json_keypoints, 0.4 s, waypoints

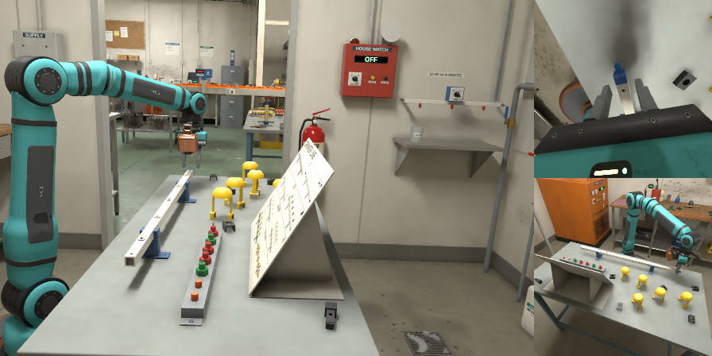R 331 525 93, 0 -2 -100, 98 18 0, 42. Camera 865 -1007 446, -16 96 -24, 98 17 4
{"arm": {"points": [331.2, 526.9, 213.2, 300.8, 519.2, 93.4, 361.5, 530.3, 93.1]}}

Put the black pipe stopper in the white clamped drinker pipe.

{"arm": {"points": [390.8, 356.0, 225.3, 360.9, 357.5, 105.1, 422.1, 364.3, 105.7]}}
